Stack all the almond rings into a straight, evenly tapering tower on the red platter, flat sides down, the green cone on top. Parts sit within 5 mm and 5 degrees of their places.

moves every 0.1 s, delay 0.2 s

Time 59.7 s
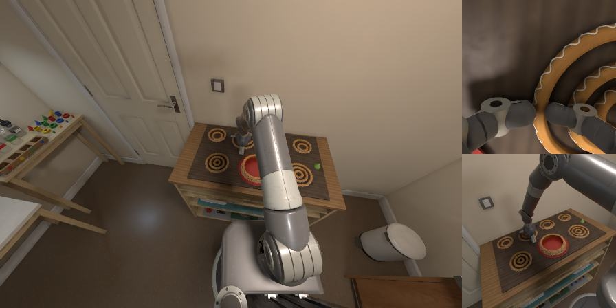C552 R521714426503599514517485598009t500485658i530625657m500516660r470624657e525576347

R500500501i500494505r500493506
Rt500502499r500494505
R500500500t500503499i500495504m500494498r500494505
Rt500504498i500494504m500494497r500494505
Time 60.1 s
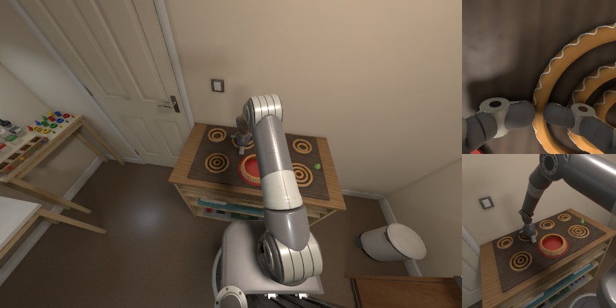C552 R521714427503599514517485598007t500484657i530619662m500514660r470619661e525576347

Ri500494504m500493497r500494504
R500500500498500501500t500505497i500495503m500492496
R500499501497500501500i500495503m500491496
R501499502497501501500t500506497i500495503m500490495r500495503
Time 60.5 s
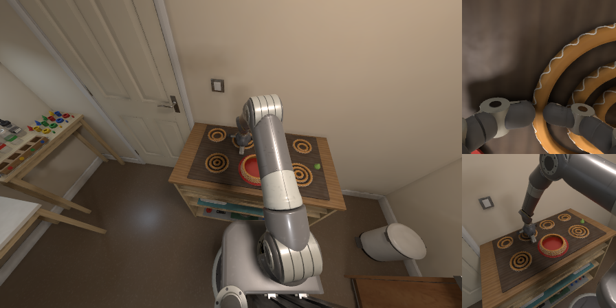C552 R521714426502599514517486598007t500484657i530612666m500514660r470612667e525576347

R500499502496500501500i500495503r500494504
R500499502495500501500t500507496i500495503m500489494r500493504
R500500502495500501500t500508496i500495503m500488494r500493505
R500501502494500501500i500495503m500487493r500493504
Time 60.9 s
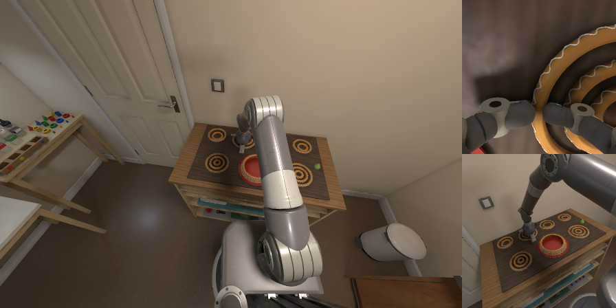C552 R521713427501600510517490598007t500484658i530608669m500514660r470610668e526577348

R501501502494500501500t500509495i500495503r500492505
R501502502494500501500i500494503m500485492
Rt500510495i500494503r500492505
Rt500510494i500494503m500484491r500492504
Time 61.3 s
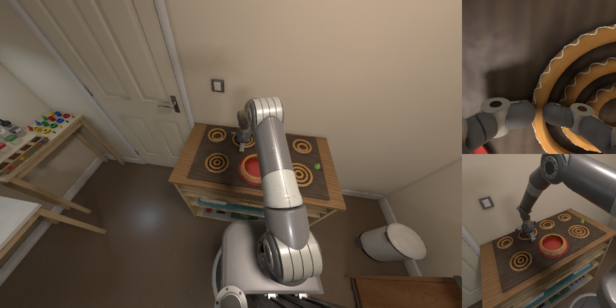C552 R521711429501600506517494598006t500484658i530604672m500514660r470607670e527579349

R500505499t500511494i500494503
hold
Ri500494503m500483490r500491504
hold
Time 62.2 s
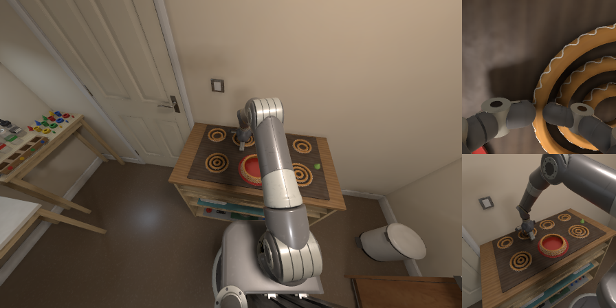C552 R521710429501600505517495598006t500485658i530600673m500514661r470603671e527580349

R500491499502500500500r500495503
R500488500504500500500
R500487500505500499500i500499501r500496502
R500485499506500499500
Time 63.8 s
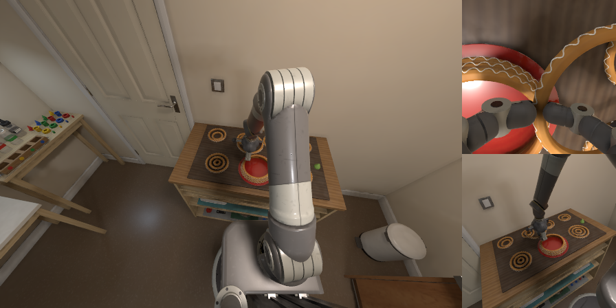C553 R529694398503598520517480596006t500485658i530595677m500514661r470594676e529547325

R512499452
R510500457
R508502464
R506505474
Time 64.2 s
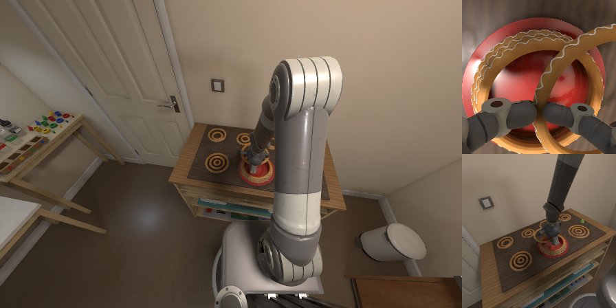C553 R534692375503598520517480596006t500485658i530595677m500514661r470594676e532538314

R504506485
R502505492
hold
hold
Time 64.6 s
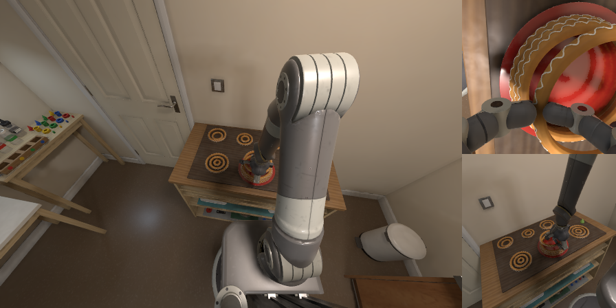C552 R537694363503598520517480596006t500485658i530595677m500514661r470594676e533536310

hold
R501506500
R500512499
R500514500t500509494m500482488
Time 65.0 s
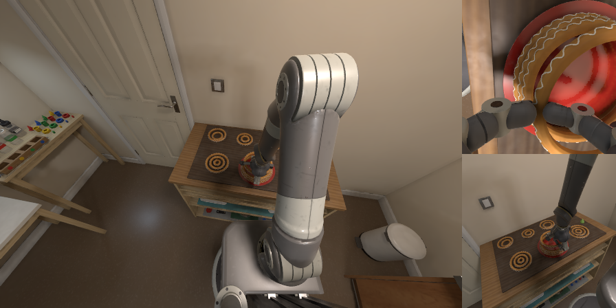C552 R537695362503598520517480597006t500485658i530595677m500514661r470594676e533536310

R500512500
R500509499
R500506499t500507496m500486491
Rt500502499m500495498
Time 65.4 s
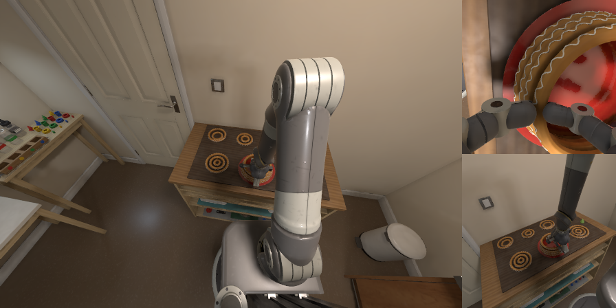C553 R537701362503598519517480597006t500485658i530595677m500514661r470594676e533539316

Rt500499500m500501500
Rt500498500m500502500
Rt500496500m500504500
Rt500495500m500505500
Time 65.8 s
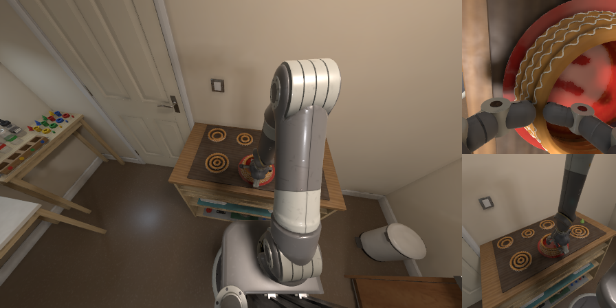C553 R537702362503598520517480597007t500484658i530595677m500514661r470594676e533540317

Rt500495500i500515492r500514493
Ri500519489m500502499r500520489
R500498500i500518489
R500496500i500516489r500515490
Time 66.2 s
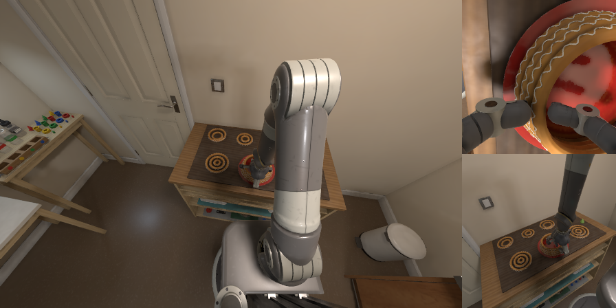C553 R537702362503598520517480597017t500479658i530602673m500519661r470602673e533540317

R500492500i500512491r500512491
R500488500i500508493
R505487500r500504496
R513488498i500502498r500502498
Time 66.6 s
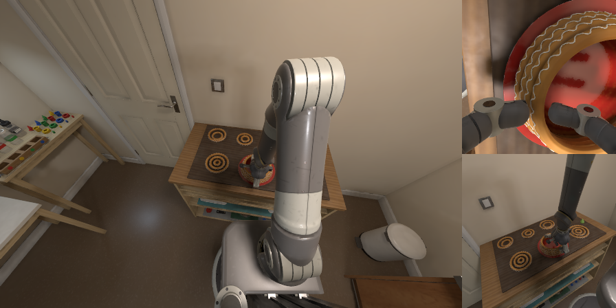C553 R537699362503598520517480596018t500478658i530622659m500519660r470621660e533539315

R523490498i500505496
R531493497r500501499
R538496496i500503497
R543498495499500500500
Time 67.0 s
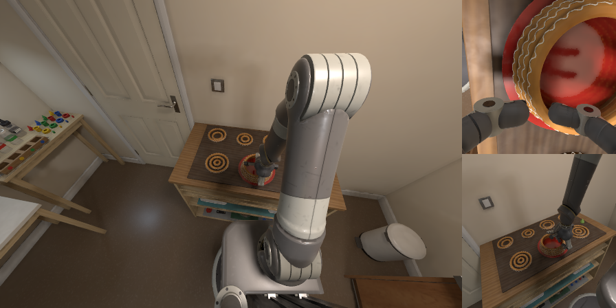C552 R544694361503598520517480596018t500478658i530623658m500519660r470624657e538536310

R546499494498500500500
R548500494
R548501495499500500500
R548502495498500500500
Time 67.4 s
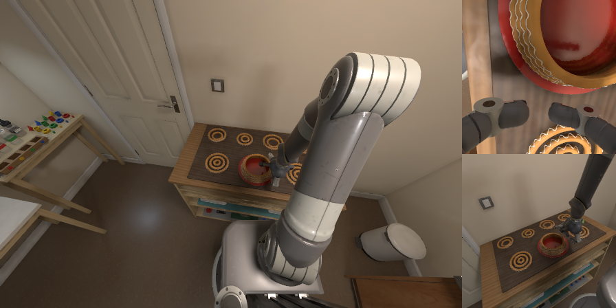C553 R563693359503598518517482597018t500478658i530625657m500519660r470624657e552535307

R548503495
R547504495499500500500
R545507495499501500500
R542509495499501500500
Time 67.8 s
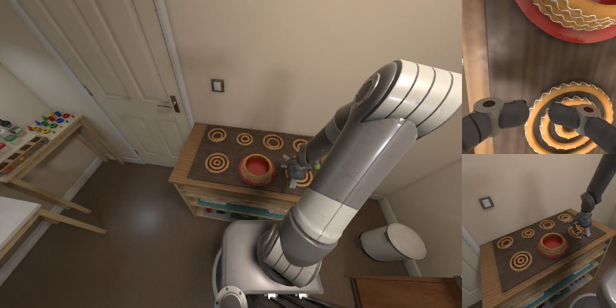C553 R585695356502599516516484597018t500478658i530625657m500519660r470624657e567537304

R534512496
R525514497
R515514498
R507512499
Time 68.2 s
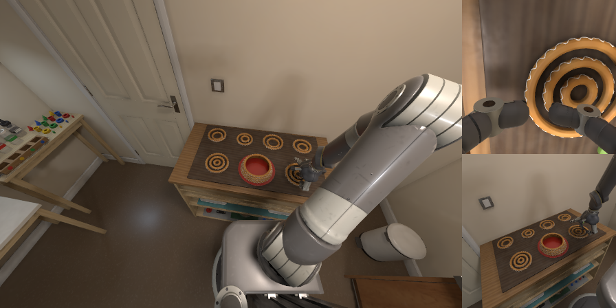C552 R601699354502599515517485597018t500478658i530625657m500519660r470624657e580542303

R502508499
R500503500
hold
hold
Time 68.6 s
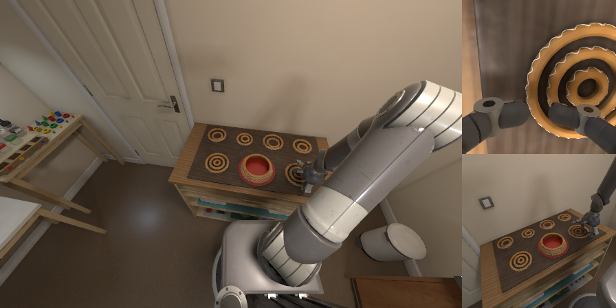C553 R605704354502599515517485597018t500478658i530625657m500519660r470624657e585546305

R499508500
R498517500
R499519501
R499515500
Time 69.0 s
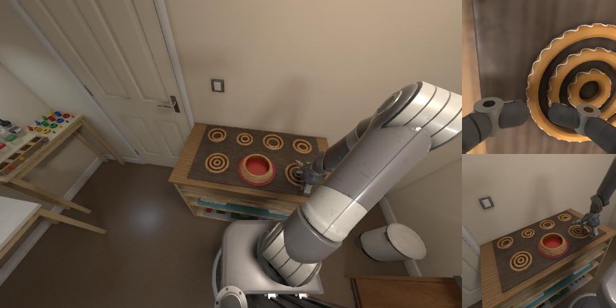C552 R604706354502599515517485597018t500478658i530625656m500519660r470624657e585547306

R499510499
R500507498
R499504494
R498502490
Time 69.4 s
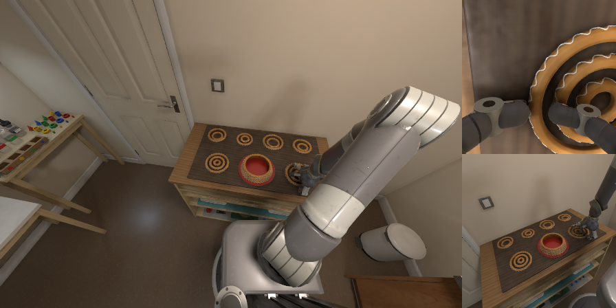C552 R604712354502599515517485597018t500478658i530625656m500519660r470624657e587552310

R499501490
R499500491
R499500494
R499501499
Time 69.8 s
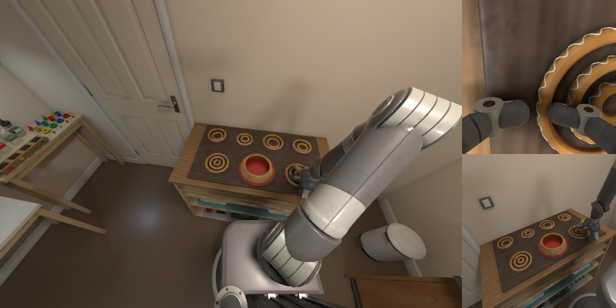C552 R603713350502599515517485597018t500478658i530625656m500520660r470624657e588552310

R500502503
R501503505
hold
hold
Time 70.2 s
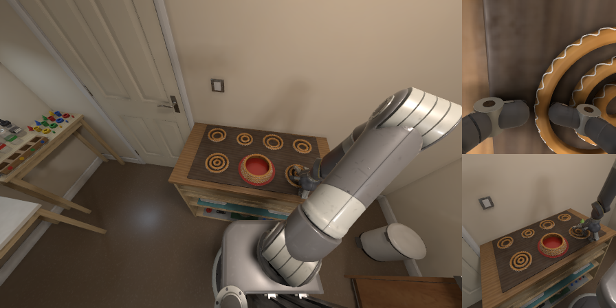C553 R603714350502599515517485597018t500478658i530625656m500520660r470624657e588552310

hold
Rt500504501m500495500
hold
Rt500504501m500495500
Rt500504500m500495500
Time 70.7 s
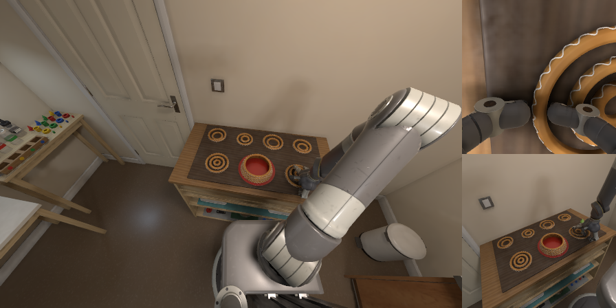C552 R603714350502599515517485597014t500480658i530625656m500517660r470624657e588552310

Rm500495500
Rt500499500m500499499
Rt500501499i500497503m500495497r500497502
Ri500494505r500495505
R500501500t500503499i500494505m500494498r500495504
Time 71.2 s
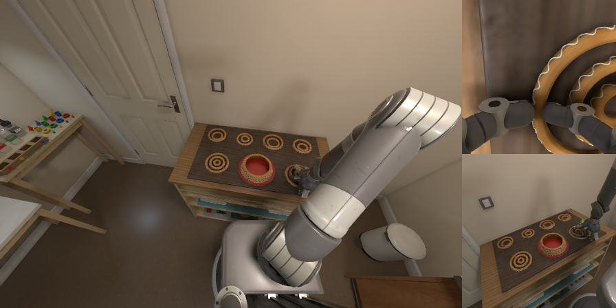C552 R603714351502599515517485597008t500483658i530625657m500514660r470624657e588552310

Rr500494505
Ri500494504m500494497r500495504
Rt500504498i500493505m500493496r500494505
Rt500505498i500493505m500492496r500494504
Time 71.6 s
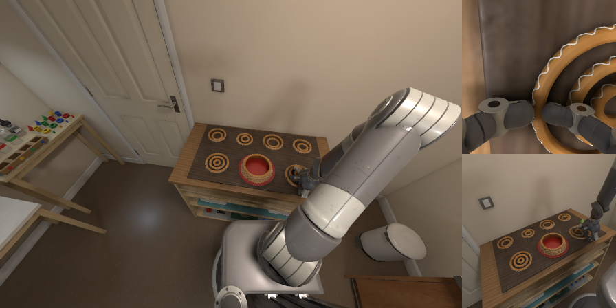C552 R603714351502599515517485597007t500483658i530619662m500513660r470618663e588552310

R500501500499499500500i500494504m500491496
R500500501498499500500t500506497i500495504m500490495r500497502
R500500501497500500500i500495503r500495503
R500500502497500500500t500507496i500495503m500489494r500494504
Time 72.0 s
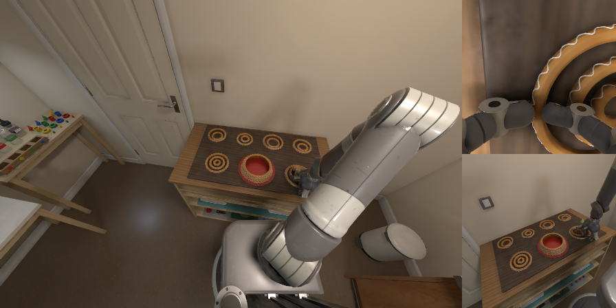C552 R603714351502599514517486598007t500483658i530610668m500513660r470611667e588552311

R500499502496500501500
R500499502495500501500t500508496i500495503m500488493r500494503
R500499503495500501500i500494504m500487493
R500500503495500501500t500509495i500493504m500486492r500494504
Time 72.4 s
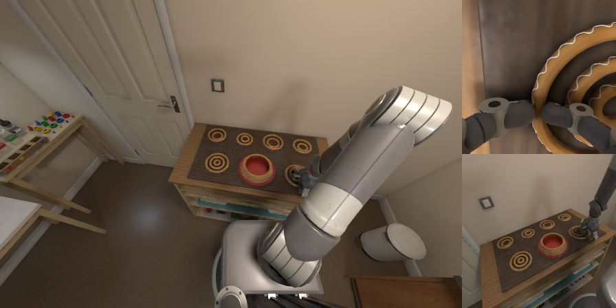C552 R604713351502600510517490598006t500483658i530607670m500513660r470608670e586552312

R500500503494500501500i500493504m500485492r500492504
R500501502494500501500
R500502502t500510495i500493503m500484491r500493503
R500503501495500501500i500493503r500492504
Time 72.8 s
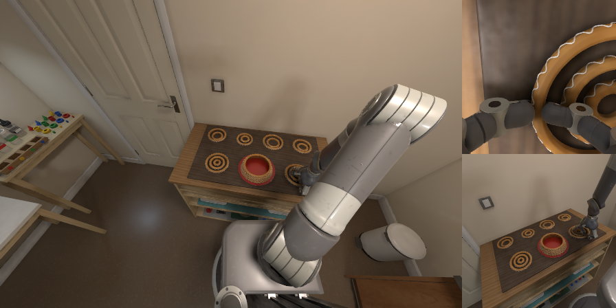C552 R604712353501600506517494598006t500483658i530604672m500513661r470604672e585552314

hold
Rt500510494i500492504
hold
hold
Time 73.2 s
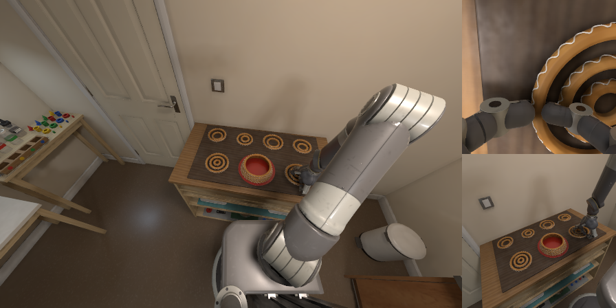C552 R604711353501600505517495598006t500484658i530602672m500513661r470602672e584552314

R499503500
R500500501
R500498501497500501500
R500495500499500500500r500494503
R499492500500500500500
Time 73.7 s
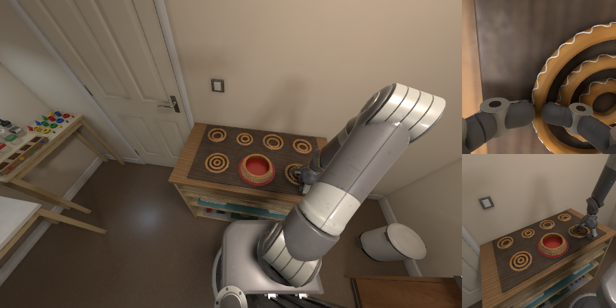C553 R604710353501600505517495598006t500484658i530600674m500513661r470600674e584552314

R500489501502500499500
R500488500504500499500
R500487498506500499500
R500485498506500499500
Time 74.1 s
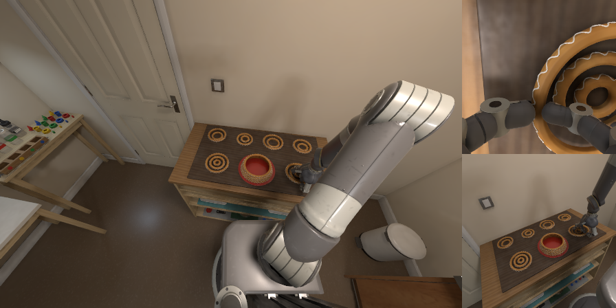C553 R604707353502600507517492598006t500484658i530595676m500513661r470595676e583549311

R499484499506500500500
R495482501504500500500
R490481501
R476482503502500500500
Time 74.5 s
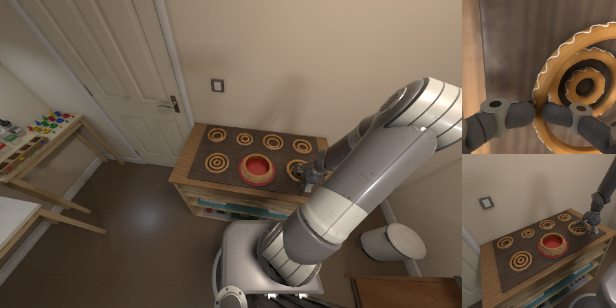C553 R604700353503599516517484597006t500484658i530595676m500513661r470595676e583544303

R464484505503500500500
R455487506
R450491508501500500500
R448494508
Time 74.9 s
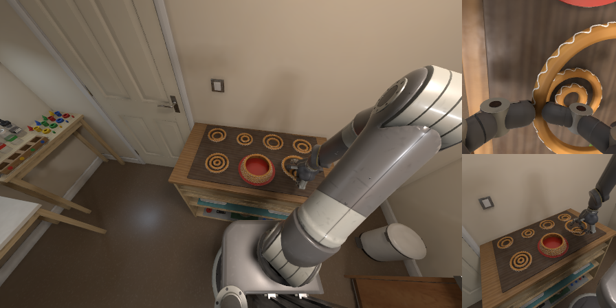C552 R591692355503598519517481597006t500484658i530595676m500513661r470595676e574538299

R448495508
R449496508e469495506
R448498507e472497506
R450499507e471499506
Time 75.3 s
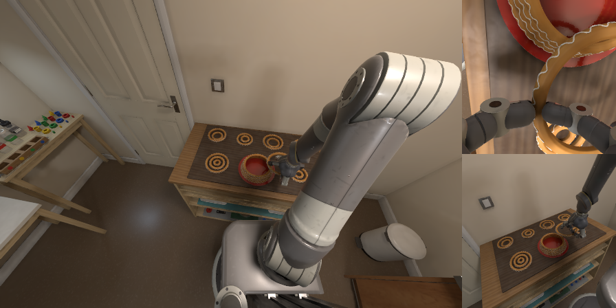C552 R569690359503598520517480597006t500484658i530595676m500513661r470595676e558533302

R453501507e470501506
R460502506e474502507
R468504505e479503507
R479505503e485504507
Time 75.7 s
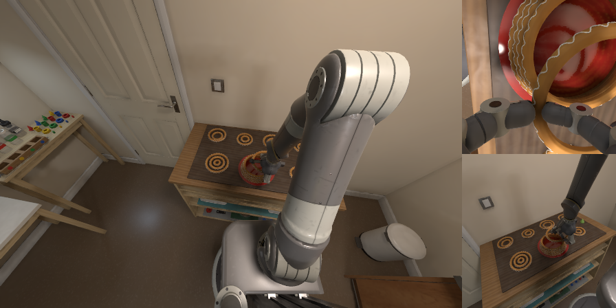C553 R547690362504598520517480597006t500484658i530595676m500513661r470595676e544533305

R488506501t500509495m500483489e491504506
R495504501e497502504
Re500501501
hold
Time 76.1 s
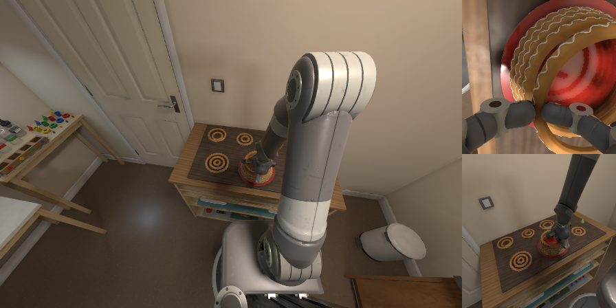C553 R539692363503598519517480597006t500484658i530595676m500513661r470595676e537534308

hold
R500506499
R500512499
R500513499
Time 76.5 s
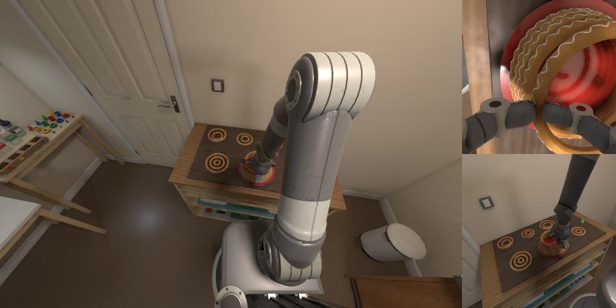C552 R539692363503598520517480597006t500484658i530595676m500513661r470595676e537534308

R500511500
R500509499
R500506499t500507497m500487492
Rt500502499m500495498
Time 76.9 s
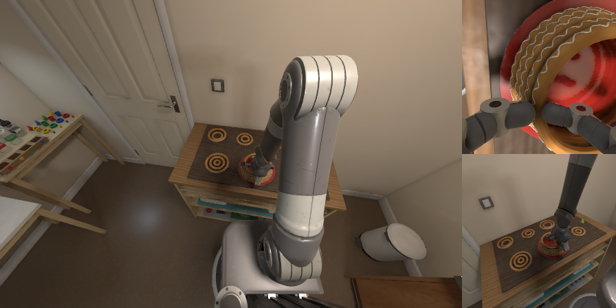C552 R539698363503598519517480597006t500484658i530595676m500513661r470595676e536537313

R500500500t500499500m500501500
Rt500498500m500502500
Rt500496500m500504500
Rt500495500m500505500
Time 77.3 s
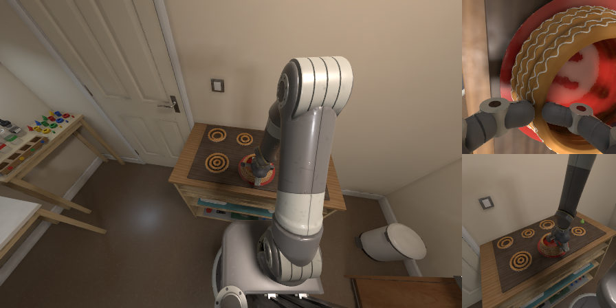C552 R539699363503598520517480597007t500483658i530595676m500513661r470595676e535538315

Ri500514493m500505499r500514493
Ri500520489r500520489
R500498500i500522486r500519488
R500495500i500515489r500515489
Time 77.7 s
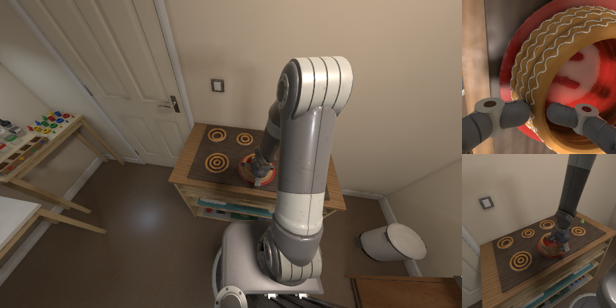C552 R539699363503598520517480597017t500479658i530603673m500519661r470603673e535538315

R500491500i500510492r500511491
R500488500i500506495
R496484501r500504497
R490482502i500502498
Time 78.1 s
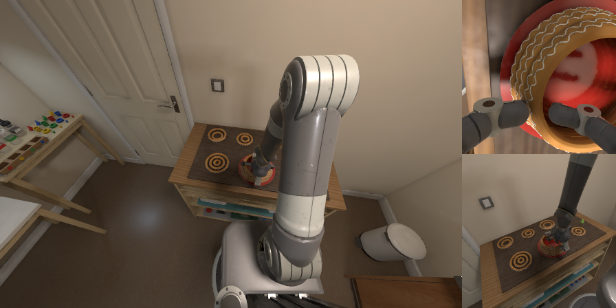C553 R539696363503598520517480597019t500478658i530622659m500520660r470622659e536537313

R478485505
R465491508
R455499511499500500500t500501500
R450505512498500500500
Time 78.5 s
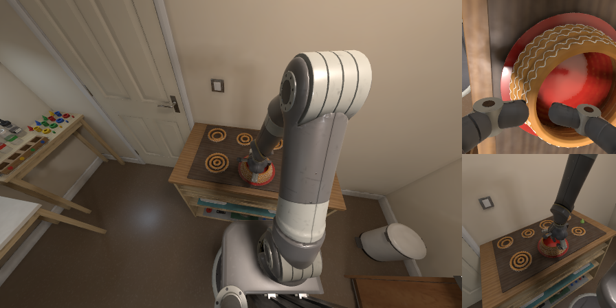C552 R531689365503598520517480597019t500478658i530624657m500520660r470625657e533533306

R449509511498500500500
R450512512498500500500
R450513512
R450514512499500501500e475517515
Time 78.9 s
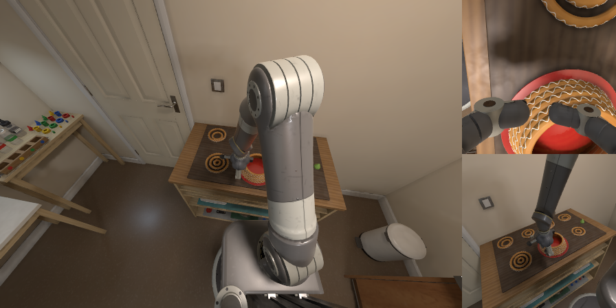C553 R510692370503598517517482597018t500479658i530625657m500520660r470624657e521537309

R451514511499500501500
R454514511
R460512509500499501500
R467510507
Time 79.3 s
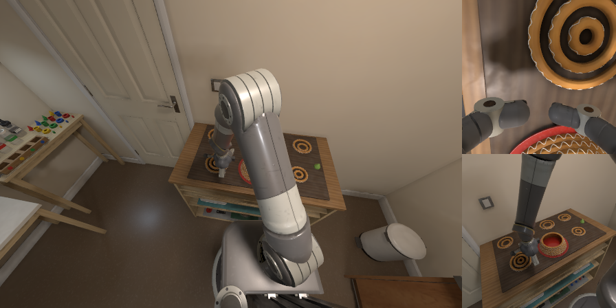C553 R488698375503599515517485597018t500479658i530625657m500520660r470624657e508545316

R478509505
R488508503
R494505501
hold
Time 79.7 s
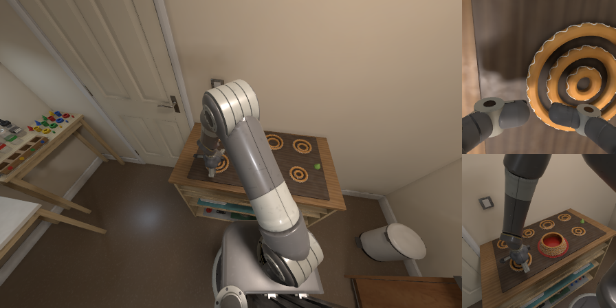C553 R475703378503599515517485597018t500479658i530625657m500520660r470624657e499552319

hold
hold
hold
R500509501
